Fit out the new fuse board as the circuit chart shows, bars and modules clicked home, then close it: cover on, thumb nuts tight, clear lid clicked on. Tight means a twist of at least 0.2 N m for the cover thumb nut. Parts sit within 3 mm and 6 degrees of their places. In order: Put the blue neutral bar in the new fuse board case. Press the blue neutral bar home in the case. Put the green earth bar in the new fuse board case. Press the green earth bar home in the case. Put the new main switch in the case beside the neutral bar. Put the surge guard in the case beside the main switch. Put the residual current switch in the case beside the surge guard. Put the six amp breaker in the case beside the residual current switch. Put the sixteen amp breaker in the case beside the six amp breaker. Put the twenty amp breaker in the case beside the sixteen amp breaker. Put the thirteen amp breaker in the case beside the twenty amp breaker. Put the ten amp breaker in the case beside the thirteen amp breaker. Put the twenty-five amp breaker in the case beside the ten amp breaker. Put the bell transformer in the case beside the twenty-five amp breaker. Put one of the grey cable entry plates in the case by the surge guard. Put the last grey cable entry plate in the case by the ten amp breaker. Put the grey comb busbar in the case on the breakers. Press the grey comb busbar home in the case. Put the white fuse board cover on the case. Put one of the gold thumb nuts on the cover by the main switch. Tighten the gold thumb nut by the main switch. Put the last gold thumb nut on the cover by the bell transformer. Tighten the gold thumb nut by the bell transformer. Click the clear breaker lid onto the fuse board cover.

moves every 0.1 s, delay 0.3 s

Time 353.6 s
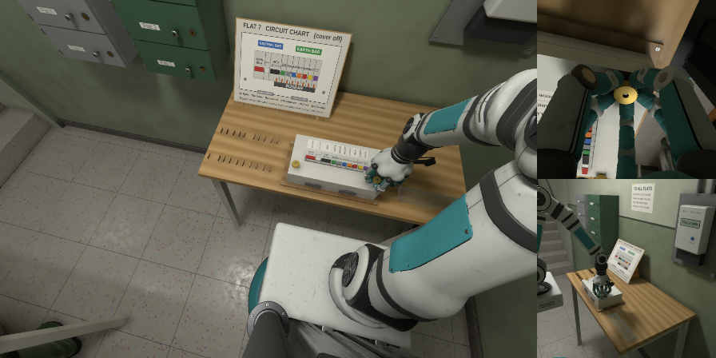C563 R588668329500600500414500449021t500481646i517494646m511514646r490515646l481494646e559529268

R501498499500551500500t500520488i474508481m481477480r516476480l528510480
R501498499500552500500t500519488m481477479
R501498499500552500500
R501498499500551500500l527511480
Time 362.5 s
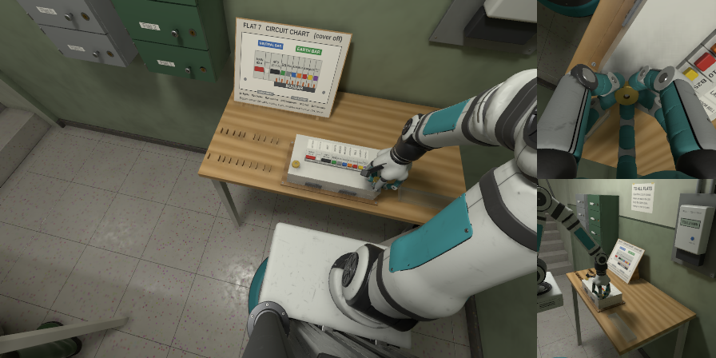C563 R588669329500600500562500579018t500483645i516496645m512513645r491514646l484494645e559529269

R501498498500552500500
R501498498500551500500
R501498498501550500500
R501498498501544500500
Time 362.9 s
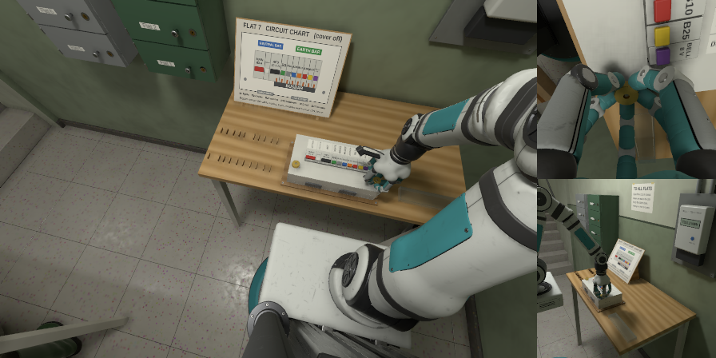C563 R588669329500600500599500512018t500483646i516495645m511513645r491514646l484494645e559529269

R501498498500538500500
R501498498500535500500i473506481l526512480
R500498498500534500500
R500498498500534500500
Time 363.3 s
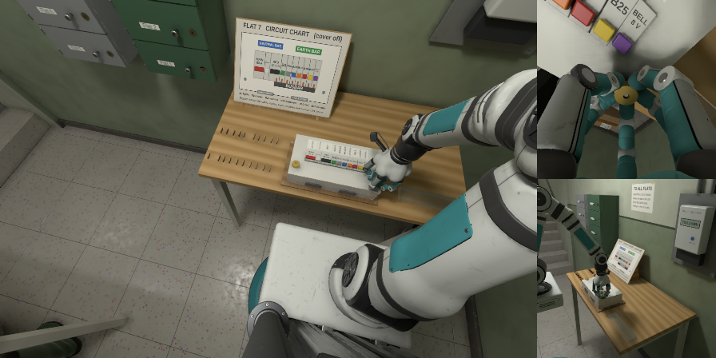C563 R588669329500600500583500445018t500483646i516495645m511513645r491514646l484494645e559529269

R501498498500534500500
R501498498500534500500m478479478r516474478l526511480
R500498498500534500500
R500498498500534500500
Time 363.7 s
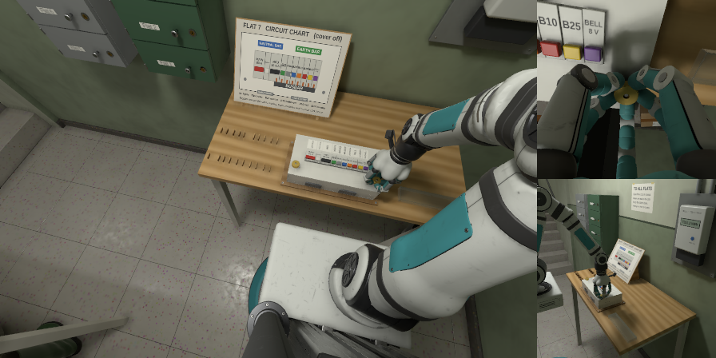C563 R588669329500600500545500411018t500483646i516495645m511513645r491514646l483495645e559529269

R501498498500531500500
R501498498500519500500i474509482r514473479l527508481
R500498498500507500500i476511482m479479480r512472479l528504481
hold
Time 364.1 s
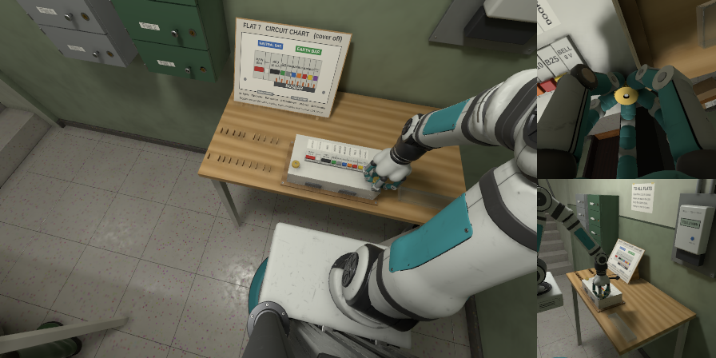C563 R588669329500600500496500400018t500482646i515493645m511513645r493515646l483497645e559529269

Rt501521486i477514482m481479480r510471478l529502480
Rt501516490i482509487m485484486r511479485l523503486
Rt500506497i494504496m494494496r503492496l508501496
R500498499500498500500t500499500i500499500m500501500r500501500l500501500
R500498499500495500500l499500500
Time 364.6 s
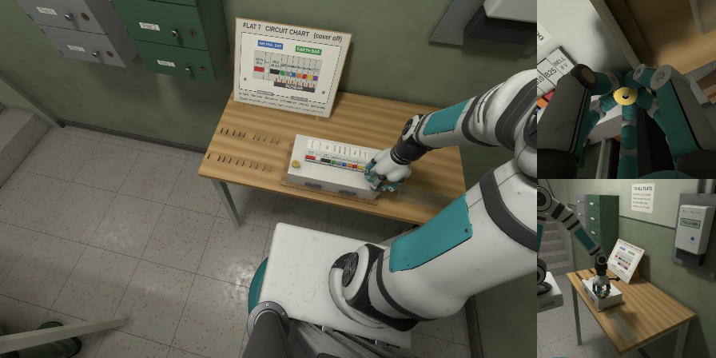C563 R588669329500600500484500401017t500483646i514491645m509513645r493515645l482498645e559529269

R500499499500490500500i500500499m500501500r499500500
R500499499500478500500t500500499i500500499m500500499r499500499l500500499
R500499499500466500500t500498499i502500499m501502499r498502499l498500499
R500499499500458500500t500495500i506500500m504504500r495505500l495498500
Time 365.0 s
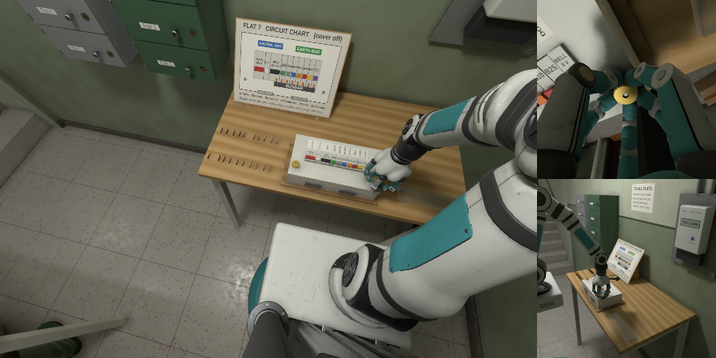C563 R588669329500600500490500401022t500480646i516490646m511515646r493517646l480497646e559529269

R500499499500453500500t500494500i508501500m505506500r494504500l495496500
R500500499500451500500t500496501i508501501m504504501r495502501l497496501
R501500499500450500500i504501502m502502501l499497501
R501499499500450500500i501501501r498500501
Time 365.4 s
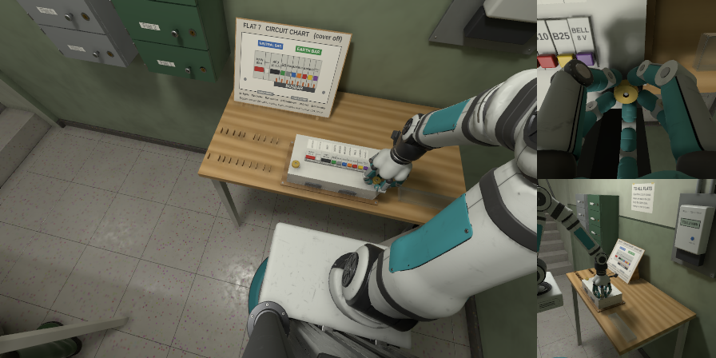C563 R588668329500600500542500409029t500477646i520490645m513518645r489520645l477496646e559529269

R501499499500450500500
R500500499500451500500
R500500499500451500500
R500499499500450500500
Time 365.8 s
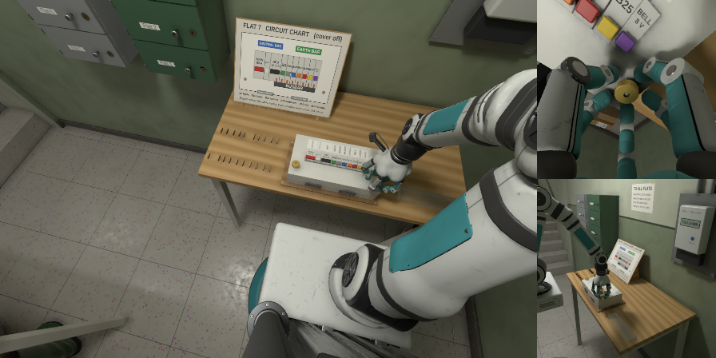C563 R588668329500600500593500463036t500474647i525492646m516521646r485521646l475493647e559529269

R501499499500450500500
R501500499500451500500
R501500500500451500500
R500499500500450500500
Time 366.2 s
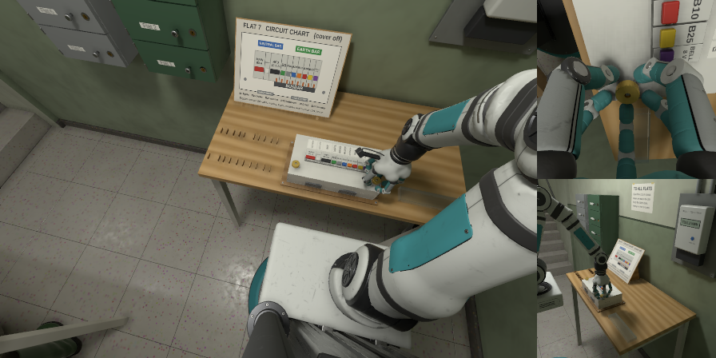C563 R588668329500600500593500537036t500474647i525492646m516521646r485521647l476492647e559529269

R500499499500454500500
R500500499500471500500
R501500499
hold
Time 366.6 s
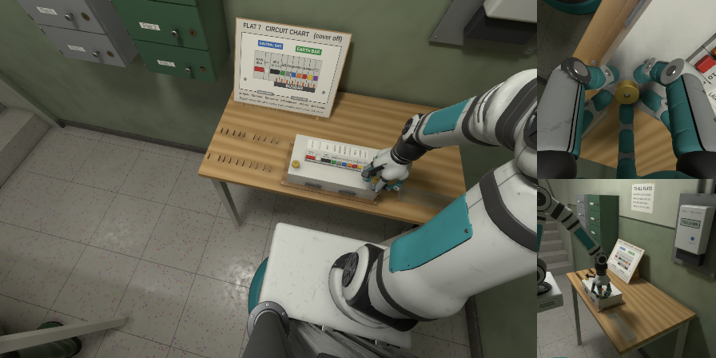C563 R588668329500600500543500590036t500474647i525492646m516521646r485521647l476492647e559529269

hold
Rt500502500i499500500m499499500r501499500l502500500
R500499499500501500500t500505500i496502500m497497500r503496500l505501500
R500499499500503500500i492503500m495494500
R500500499500507500500t500505500i496501500m497497500r503496500l505502500
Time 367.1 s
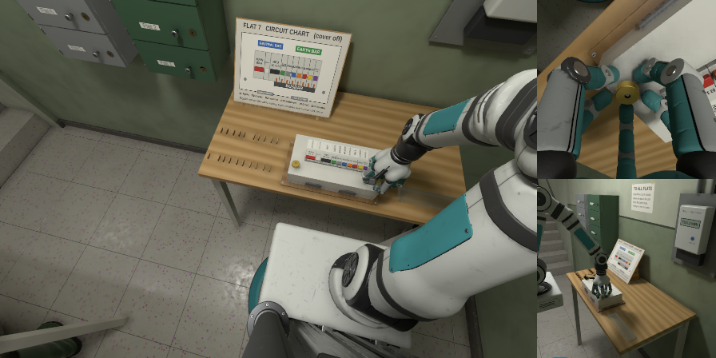C563 R588669329500600500527500596036t500474647i525492646m516521646r485521647l476492647e559529269

R500500499500517500500t500505500i495501500m497496500r503496500l505502500
R501499499500527500500t500505500i496501500m497496500r503496500l505502500
R501499499500533500500t500503498i494502497m496495497r504495497l506502497
R500500499500534500500t500511493i482506489m488485489r510486489l517505489
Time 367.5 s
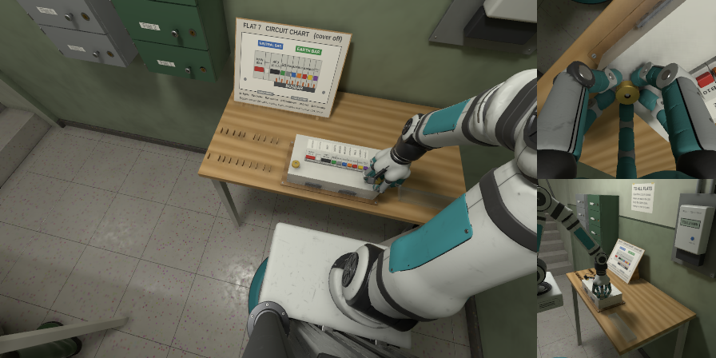C563 R588668329500600500532500595026t500479647i520494647m512517647r487517647l480493647e559529269

R501500499500534501500t500518488i474509481m481479480r515478481l526507481
R501499499501534501500t500519488i475510481m479479480r514476481l526506481
R501499499501534500500t500520487i475513481m477480480r512475481l527504481
R501498499500534500500i477515481m476482480r510473481l528502481
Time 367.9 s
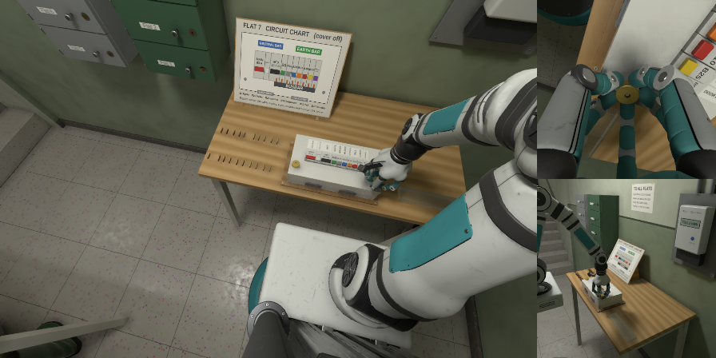C563 R588668329500600500571500571021t500482646i517493646m514514646r491516646l483496646e559529269

R501498499500534500500i478517482r507472482l528499482
R501498499500534500500i479519482m475484480r506471481l529497481
R501498499500535500500i480521482m475485481r504470481l529495481
R501498499500534500500i480522482m474485481l530494480
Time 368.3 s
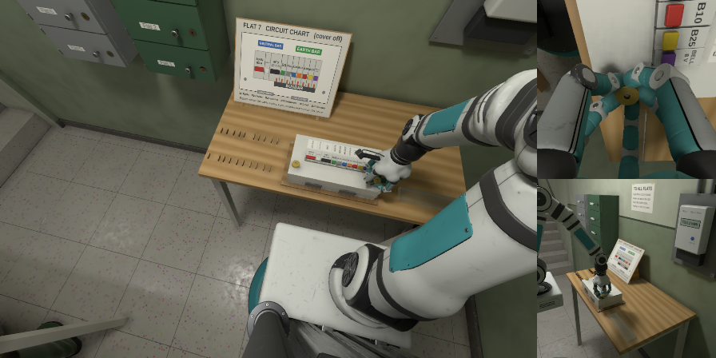C563 R588669329500600500596500526018t500484645i513489644m515510645r496517644l484500645e560529269

R501498499500525500500i481523482m474486481r503469481l530493480
R501498499500516500500i481524482m473486481r502468480l531491480
R501498499501513500500
R501499499500495500500t501519487i482526482m472487481r501467480l531489480
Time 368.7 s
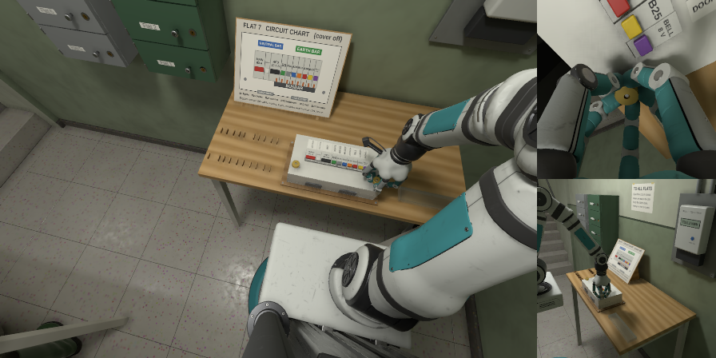C563 R588669329500600500597500476018t500483645i513488644m514510644r496517644l484500644e560529269

Rt501519487i482527482r501467480l531488480
Rt501520487i482528481m472487481r502467480
Rt501520487r509474481l531493480
R501500498500502500500t501519488i480523481m478482481r517482484l531502479
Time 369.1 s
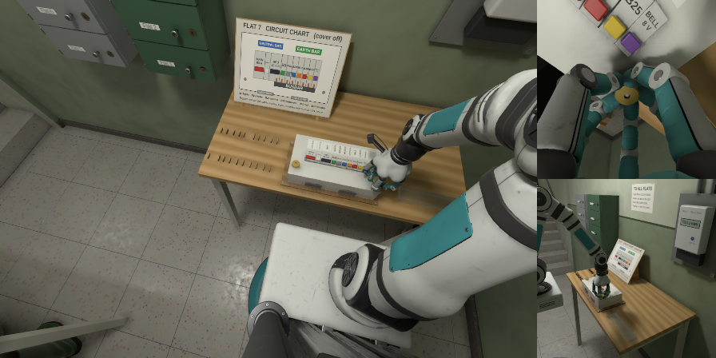C563 R588669329499600500594501467018t500483645i513489644m514510644r494516645l484499645e560529269

R502499496500500500500t500516490i477507483m487474481r526498490l518522484
Ri477489488m489474481r527501492
Ri477487487m489473480r527501491
Ri476489486r528501490
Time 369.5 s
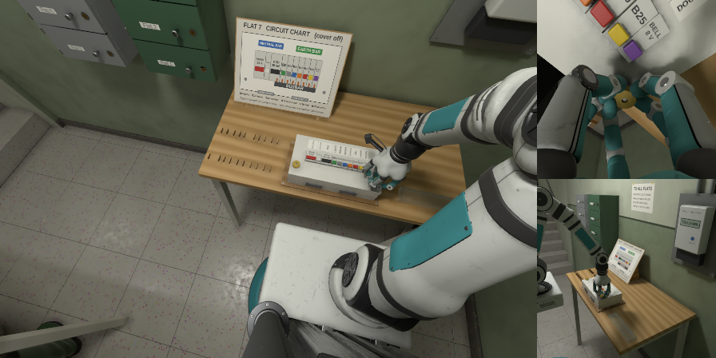C563 R588669330500600500595500470019t500486643i512508640m505517644r480493637l492484642e560529269

Rt500510494i485496492m492484490r518500495l513513491
R502499494499501501500t500502499i497500499m498497499r503500500l503502499
Rt500500499i501501500m499501500r499500500l500500499
R501500495t500500499m499501499r499501499l500501499
